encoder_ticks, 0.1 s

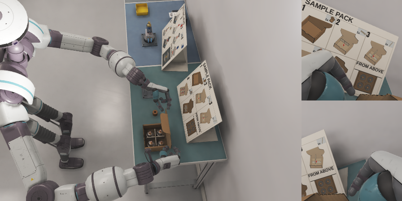R joints 58 62 -34 85 95 -41 35, 818 -426 155, 19 77 -61, 96 -28 -6, 6, tips 21 39 153, 24 77 155, 9 54 92. L joints 74 20 -59 96 25 -56 103, 819 -168 155, 19 -77 -61, -96 -29 7, 7, tips 21 -39 153, 24 -77 155, 8 -55 93. Torso joints 493. Base. Camera 660 -893 1393, 6 53 -84, 100 -10 0
2703,2754,1667,3018,3132,1584,2442,6,21,39,153,24,77,155,9,54,92,2884,2271,1376,3141,2327,1408,3225,7,21,-39,153,24,-77,155,8,-55,93,493,0,0,2048

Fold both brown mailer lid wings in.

2704,2761,1651,3053,3076,1612,2521,6,21,39,154,24,78,155,9,54,93,2888,2244,1368,3135,2283,1375,3262,7,21,-39,153,23,-77,155,8,-55,93,493,0,0,2048
